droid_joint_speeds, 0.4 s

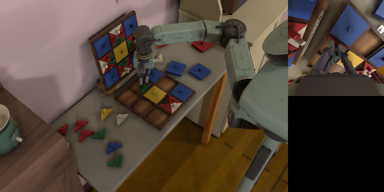R joints 56 98 -84 108 -81 93 -73, 703 -15 44, 1 0 -100, -81 -58 0, 10. Torso joints 593. Base. Camera 56 736 1133, 41 -48 -77, -77 -64 -1

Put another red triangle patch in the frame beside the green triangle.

[0.00, 0.00, 0.00, -0.01, 0.00, 0.00, -0.01, 1.00, 0.000, 0.000, 0.000, 0.000]
